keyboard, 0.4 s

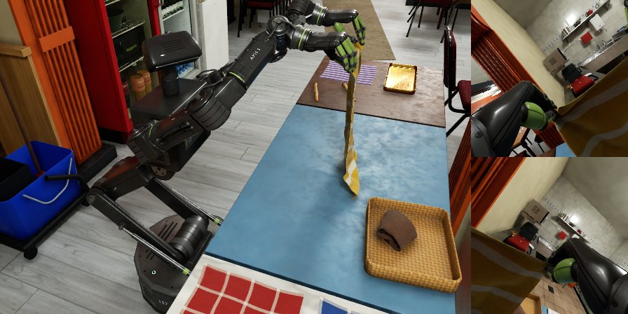R 306 411 1004, 60 76 -25, 70 -65 -30, 0, tips 14 45 123, 22 51 126, 4 48 126, -12 47 122, -27 49 109. L 384 412 1207, 60 76 -23, -71 64 28, 0, tips 15 -41 123, 22 -53 126, 5 -45 125, -13 -47 122, -28 -49 109. Base. Camera 1661, -1 58 82, 100 3 0

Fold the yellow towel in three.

R> a58 f64 w25 i5 j12 L> a60 f64 w23 i5 j12
